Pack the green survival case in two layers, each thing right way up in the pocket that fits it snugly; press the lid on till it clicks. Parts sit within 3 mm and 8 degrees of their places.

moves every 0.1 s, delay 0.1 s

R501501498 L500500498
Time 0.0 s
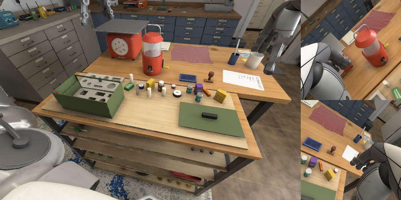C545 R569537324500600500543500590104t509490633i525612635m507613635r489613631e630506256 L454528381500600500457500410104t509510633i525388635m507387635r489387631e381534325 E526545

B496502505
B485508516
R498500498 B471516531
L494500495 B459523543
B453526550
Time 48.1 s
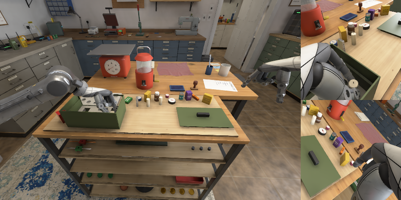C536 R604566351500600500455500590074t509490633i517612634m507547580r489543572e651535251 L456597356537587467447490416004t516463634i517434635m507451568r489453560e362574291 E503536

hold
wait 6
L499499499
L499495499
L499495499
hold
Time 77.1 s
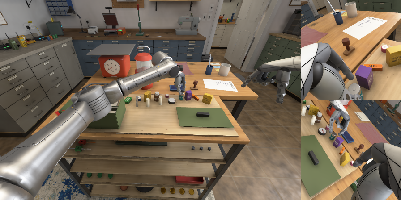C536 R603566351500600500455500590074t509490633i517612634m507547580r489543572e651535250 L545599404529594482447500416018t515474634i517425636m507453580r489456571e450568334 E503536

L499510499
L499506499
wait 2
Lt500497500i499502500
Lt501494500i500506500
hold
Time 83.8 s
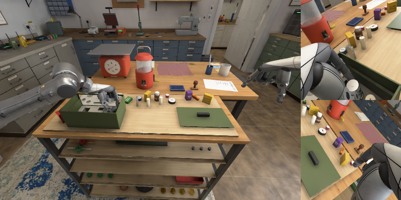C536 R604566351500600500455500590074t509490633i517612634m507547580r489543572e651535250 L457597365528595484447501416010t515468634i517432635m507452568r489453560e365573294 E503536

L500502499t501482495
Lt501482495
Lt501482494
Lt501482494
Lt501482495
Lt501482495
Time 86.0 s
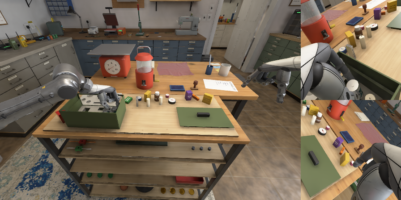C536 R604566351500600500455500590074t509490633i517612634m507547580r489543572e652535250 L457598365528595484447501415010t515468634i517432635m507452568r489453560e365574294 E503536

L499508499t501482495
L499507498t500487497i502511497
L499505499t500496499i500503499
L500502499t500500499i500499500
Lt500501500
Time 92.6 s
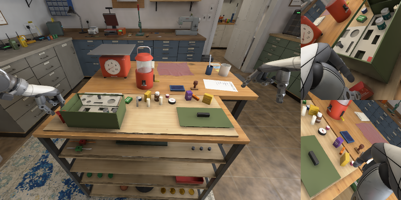C536 R604566351500600500455500590074t509490633i517612634m507547580r489543572e652536251 L393597359500600500439500421010t515468634i516430636m507453580r489457572e348547257 E503536

L501510499
L501506499
L500503499
hold
Lt501496500i501505500
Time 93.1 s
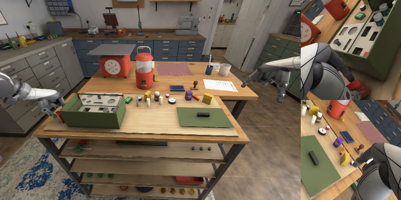C536 R604566351500600500455500590074t509490633i517612634m507547580r489543572e652536251 L393601359500600500439500421010t515468634i516430636m507453580r489457572e348548257 E503536

Lt501494500i501507500
Li501507500
Lt501495500i501507500
Lt500496499i500505498r500500499
Lt501491497i501510496m500500497r500500497
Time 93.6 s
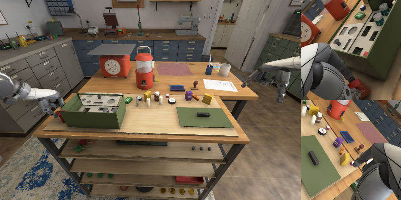C536 R604566351500600500456500590074t509490633i517612634m507547580r489543572e652536251 L393600359500600500439500421003t516464635i517436637m507453580r489457572e348548257 E503536

Lt501486495i502514494
Lt501486495i502513495m500500496r500500497
L500495499t501486496i502513496m500500497r500500497
L500486499t501486496m500500497r500500497
L500473499t501486496m500500497r500500497
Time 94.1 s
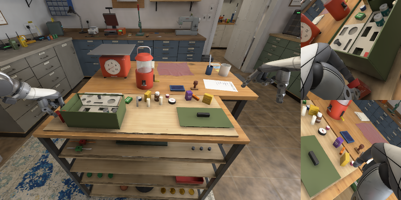C536 R604566351500600500455500590074t509490633i517612634m507547580r489543572e652535251 L393598359500600500439500421002t516463634i517437636m507453575r489456566e348547257 E503536

L501461499t501486496i502514495m500500497r500499497
L501453499500499500500t501486496m500500497r500499497
L503449499500498500500t501486496m500500497r500499497
L513455501500494500500t501487496m500500497
L528466504500487500500t501486496m500500497r500499498
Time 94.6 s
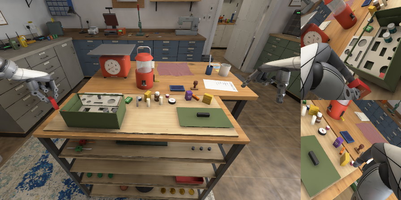C536 R604566351500600500456500590074t509490633i517612634m507547580r489543572e652536251 L395575359500600500442500419002t516463634i517438636m507453571r489455562e349541259 E503536

L541481506500483500500t501486496m500499497
L547494507500482500500t501486496r500499499
L547505508500482500500t501486495r500499499
L546513508501482500500t501486495
L544522507501482500500t501486495
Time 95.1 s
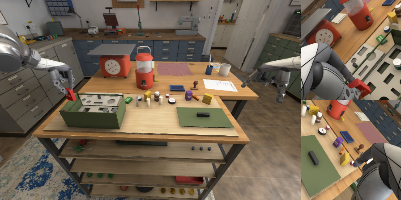C536 R604566351500600500456500590074t509490633i517612634m507547580r489543572e652536251 L416571363500600499467499405002t516463634i517438636m507451568r489454560e352547272 E503536

L540531505501483500500t501487496
L531537504500485499500t500487496
L519538502500489499500t500487496
L509534500500493500500t500487496
L503526499t500487496
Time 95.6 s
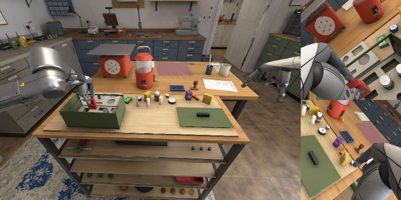C536 R604566351500600500455500590074t509490633i517612634m507547580r489543572e651535250 L432588366500600500493500400003t516463634i517438636m507451568r489454560e359561289 E503536

L500516499t500487496
L499508499t500487496
Lt500487496
Lt500487496
Lt500487496
Lt500487496
Lt500487496
Lt500487496
Lt500487496
Lt500487496
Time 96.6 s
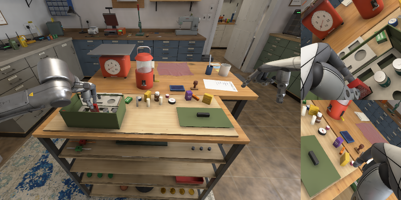C536 R604566351500600500455500590074t509490633i517612634m507547580r489543572e652535250 L432594366500600500494500400003t516463634i517438636m507451568r489454560e360565289 E503536

Lt500487496
Lt500487496
Lt500487496
Lt500487496
Lt500487496
Lt500487496
Lt500487496
Lt500487496
Lt500487496
Lt500487496
L500501499501499500500t500487496
L500503499502499500500t500487496
L500504499502499500500t500487496
L500504499t500487496
L500504500t500487496
L500504500t500487496
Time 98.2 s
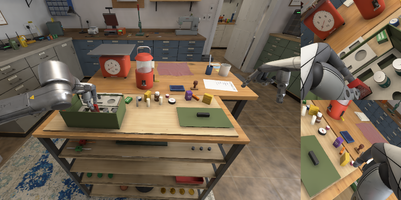C536 R604566351500600500455500590074t509490633i517612634m507547580r489543572e652535250 L433595366500600502496502400003t516463634i517438636m507451568r489454560e360566289 E503536

L499504499t500487496
L499504499t500487496e500495501
L499503499t500487496e501495502
L500502499t500487496
Lt499487496
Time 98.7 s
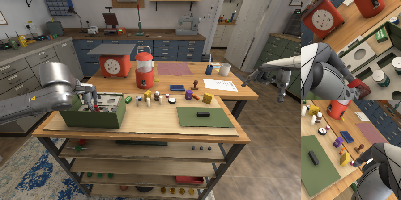C536 R604565351500600500456500590074t509490633i517612634m507547580r489543572e652535251 L433596366500600502496502400003t516463634i517438636m507451568r489454560e360566289 E503536

Lt499487496
Lt499487496
Lt499487496
Lt499487496
Lt499487496
Lt499487496
Lt499487496
Lt499487496
Lt499487496
Lt499487496
Lt499487496
Lt499487496
Lt499487496
Lt499487496
Lt499487496
Lt499487496
L499501499t499487496
L499504499t499487496
L499507499500499501500t499487496
L500508499t499487496
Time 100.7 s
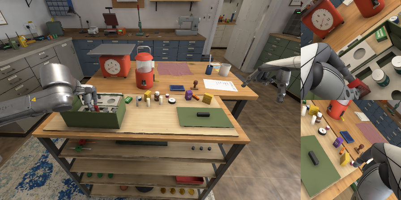C536 R604565351500600500455500590074t509490633i517612634m507547580r489543572e652535251 L432597366499600501496501400003t516463634i517438636m507451568r489454560e360567289 E503536

L500507499t499491498i502510497
Lt500497499i501503499
Lt500500499i500499500
Lt500500499
Lt500501500i499499500
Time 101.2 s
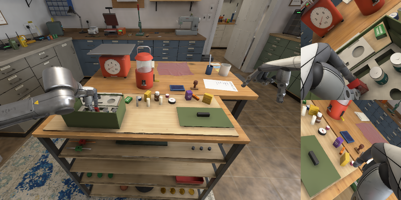C536 R604565351500600500455500590074t509490633i517612634m507547580r489543572e652535251 L432599366499600502496501400005t516465634i517436636m507451568r489454560e360568289 E503536

hold
Lt499503500i499497499
Lt499504500i499494499m500500502r500501504
Li499495500m500501508r500503507
Lt500501500m500501505r500503507
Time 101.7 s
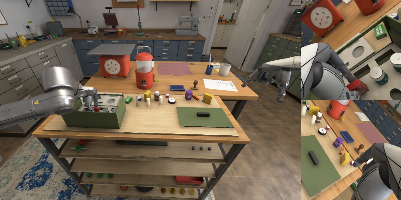C536 R604565351500600500455500590074t509490633i517612634m507547580r489543572e652535251 L432599366499600502496502400012t515469634i516431635m507452571r489455564e360568289 E503536

R498500500t501504501i500492502 L500499499t500499500m500503505r500501506
R491496503500499501500t501507501i499489502 L499490499500502499500i500501500m500502504r500500504
R482494508499498502500t502510500i500487501 L497479499500504499500t500499500r500500503
R470495516499497503500t502510500i500489500 L493467498500506500500r500500502
R460498522498497504500t502510500i500490500 L488459496500509500500m499499502
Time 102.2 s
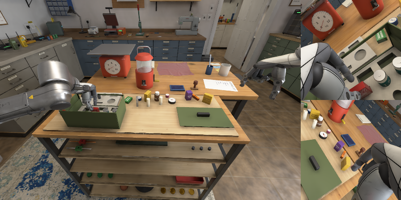C536 R596563355498600499453500588055t510501634i516597636m507547580r489543572e650539259 L431591366499600502491501400010t515468634i516430636m507455577r489457571e359562288 E503536

R454501525498497504500t502510500i500490500 L481455494500512500500
R451502526498496504500t502510500i500489500 L473456493499514500500
R451504526498496504500t502511500i500489500 L467459491499515500500m500499502
R451506527498496505500t502511500i500489500 L463465489499516499500
R451508527498496505500t502510500i500495500e471509547 L460473489499517499500
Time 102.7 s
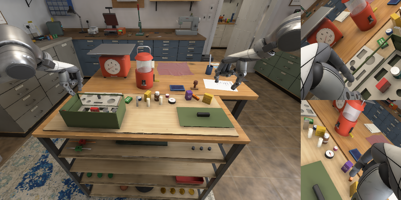C536 R574564367491599494448501585033t513515634i516582636m507547580r489543572e643546281 L419570363499600501469501405010t515468634i516430636m507454579r489456571e354549277 E503536

R451508527498496505500t501508500i500494500 L461482489499516500500
R452510526498496504500t501507501 L470495491500512500500
R452512526498496504500t499501500i500493499r500500499 L481504494500508500500
R453513527499496505500t501513497i502483496m500500497r500500497 L491505497
R453515527498496505500t500501500i499500500m499500500r500500499
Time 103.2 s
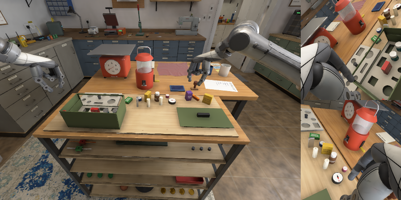C536 R548570382484598487441501581018t514525634i517572635m507547580r489543571e627553303 L404566359500600500449501414010t515468634i516430636m507453580r489456571e350540263 E503536

R454516526498496504500t500506499i500498499
R455518526498496504500t499496501i499509502m500500502r500500502 L501501499500500500500
R456520525499496505500
R457524525498497505500i499505501
R461529523498497504500e458509519 L501500498
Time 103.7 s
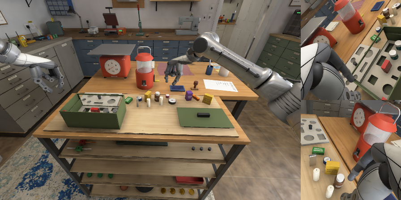C536 R521580397477595480435501576016t515528634i517574636m507547581r489543572e601560321 L404566359500600500449500414010t515468634i516430636m507453580r489456571e350540262 E503536

R468532519499497503500
R481530512500498503500
R492525505
R499514501
R501505500
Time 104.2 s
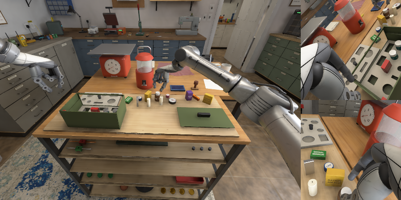C536 R510593402475594477432500573017t515527634i516574635m507547581r489543572e590565325 L404566359500600500449500414010t515468634i516430636m507453580r489456571e350539262 E503536

hold
hold
hold
hold
R502500498
R503500498 L502500498
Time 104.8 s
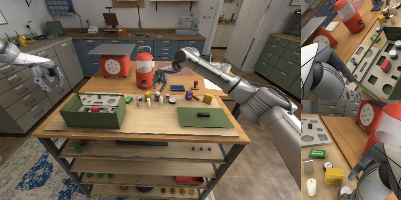C536 R510593403475594477432499574017t515527634i516574635m507547581r489543572e590566325 L404566359500600500449500414010t515468634i516430636m507453580r489456571e351540262 E503536

hold
hold
hold
R501505499
R500510499
R500513499
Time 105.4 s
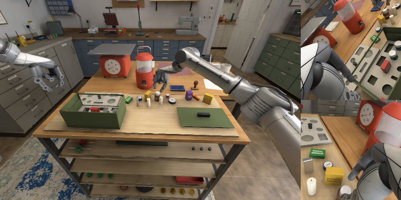C536 R511593403475594477432499574017t515527634i516574635m507547581r489543572e591566325 L404566359500600500449500414010t515468634i516430636m507453580r489456571e351540262 E503536

R501513499
R501512499
R501510499500500500500
R501506499
R501503499
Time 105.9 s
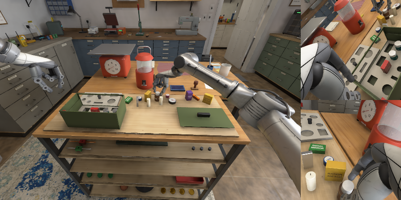C536 R511599403475594477432500574017t515527634i516574635m507547581r489543572e590569324 L404566358500600500449500414010t515468634i516430636m507453580r489456571e351540262 E503536

hold
Rt500503500i500497500
Rt501505500i500495500
Ri500495500
Rt501504500i500499500
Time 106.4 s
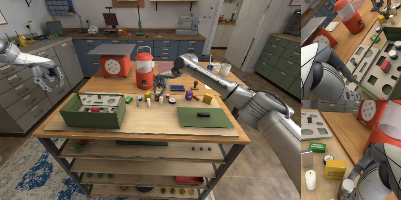C536 R511600403475594477432500574012t515531634i516571636m507547580r489543572e590570324 L404566358500600500449500414010t515468634i516430636m507453580r489456571e351540262 E503536

Rt500504499i501495498m500500499r500500499
Rt500508498i501490497m500500496r500500497
R501495499t500507498i501491498
R501486499i501493499m500500496r500500497
R498473497t500507498m500500497r500500497
R493462495t501507498m500500497r500500497
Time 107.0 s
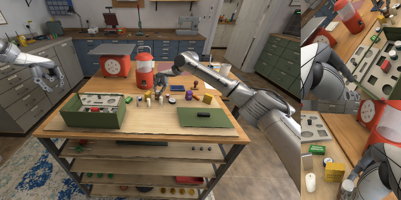C536 R511596403475594477432500574009t516532634i517568635m507547576r489544568e590568324 L404566358500600500449500414010t515468634i516430636m507453580r489456571e351540262 E503536

R483458490t500507498m500500497r500500497e489472507
R471463485e486475506
R462471480t500507499m500500497r500501497e483481506
R457478478t501508498i501492497m500500497r500501497e480485506
R455483477t501510497i501490497m500500497
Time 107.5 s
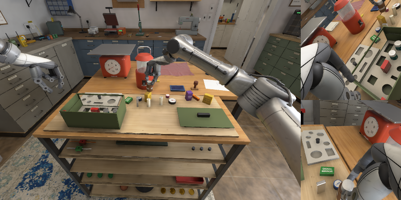C536 R494577395475594477432500574009t516532634i517568635m507547571r489544563e584557327 L404566358500600500449500414010t515468634i516430636m507453580r489456571e351540262 E503536

R454487477t501512497i501489497m500501497r500501498
R454490476t501514496i502487496
R453493476t501512497i502489497r500501499
R452495476t501509497i502490497r500502499
R452497476t500506499i501494499r500501499
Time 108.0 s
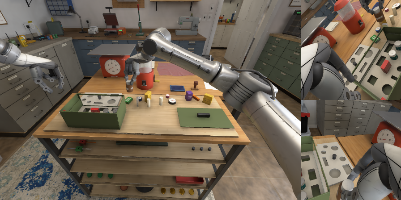C536 R469572383475594477432500574009t516533634i517568635m507548568r489546561e571554330 L404566358500600500449500414010t515468634i516430636m507453580r489456571e351540262 E503536

R452499475t500506499
R453501475500500501500i500494498r500500501e467494501
R453503476t500506498e464493500 Le501503505
R453505477t501507498i501493498
R453508476t500507498m500500501
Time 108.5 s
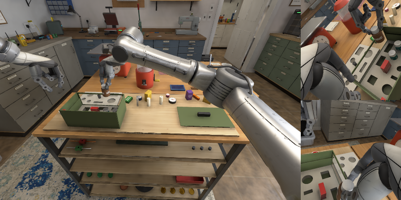C536 R444573371475594477432500574009t516533634i516568635m507548568r489547561e553552330 L405566359500600500449500414010t515468634i516430636m507453580r489456571e351540262 E503536

R454513476t500507498
R455516477t501506498
R457521478t501508498i501492498r500500499
R464527481t500510498i501490497m500500499
R476531487t501512497i502488496
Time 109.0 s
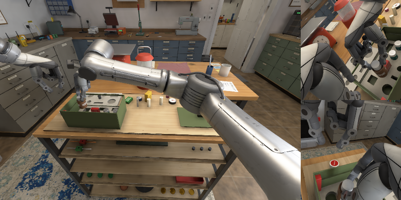C536 R422581361475594477432500573009t516533634i517568635m507548569r489547561e538555328 L405566359500600500449500414010t515468634i516430636m507453580r489456571e351540262 E503536

R488530493t501513496i502487496e487512497
R496524496t501511497i502489497
R501516498t501510497i501491497
R502507499t500506499i500494499
Rt500506499
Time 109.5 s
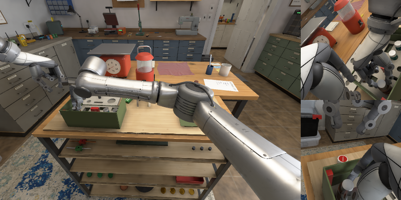C536 R417592358474594477432500574009t516533634i517568635m507548568r489547560e533561327 L405565359500600500449500414010t515468634i516430636m507453580r489456571e351540262 E503536

R501500499t500506499m500500501r500500501
Rt500506498i501493498
hold
R502502499501500501500t500508498i501491498
R502503499502500502500
R502503500
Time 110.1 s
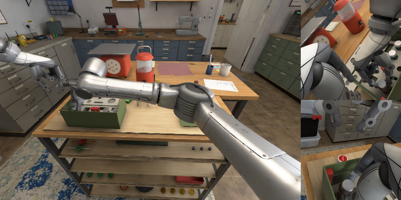C536 R417593358473594478432498574009t516532634i516568636m507548568r489547561e534562327 L405565359500600500449500414010t515468634i516430636m507453580r489456571e351540262 E503536

R502503500
R501504499
R501504498
R501504498
hold
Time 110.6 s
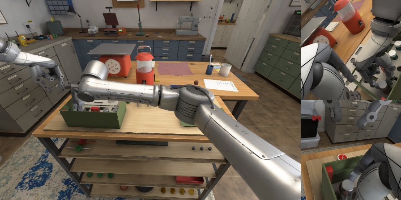C536 R417595359473594478432497574009t516532634i516568636m507548568r489547561e534564327 L405565359500600500449500414010t515468634i516430636m507453580r489456571e351540262 E503536

R501501499
hold
hold
R501504499
R501507499500500499500
R501508499
